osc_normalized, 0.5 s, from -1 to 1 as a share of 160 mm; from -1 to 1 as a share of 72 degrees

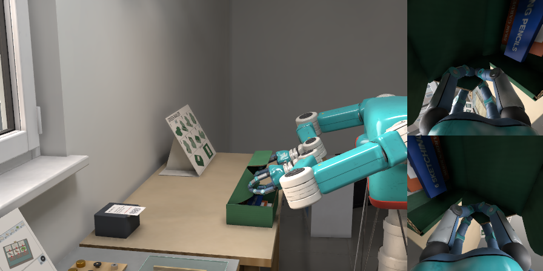R 495 -88 885, 90 -2 -43, 27 -74 61, 0, tips 0 -5 122, 6 0 123, 0 8 122, -9 0 122. L 495 123 885, 90 5 -44, -26 -74 -62, 0, tips 0 8 122, 9 0 121, 0 -6 122, -6 0 123. Base. Camera 238 1715 1410, 25 -94 -21, -97 -25 -1

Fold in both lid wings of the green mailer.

[-0.060, -0.032, -0.102, -0.042, -0.146, 0.063, 1.00, 0.000, 0.000, 0.000, 0.000, 0.000, 0.000, 0.000, 0.000, 0.000, 0.000, 0.000, 0.000, -0.062, 0.029, -0.102, 0.048, -0.142, -0.069, 1.00, -0.006, 0.009, 0.012, 0.000, 0.000, 0.000, -0.006, 0.006, -0.006, 0.000, 0.000, 0.000, 0.000, 0.000, 0.000]
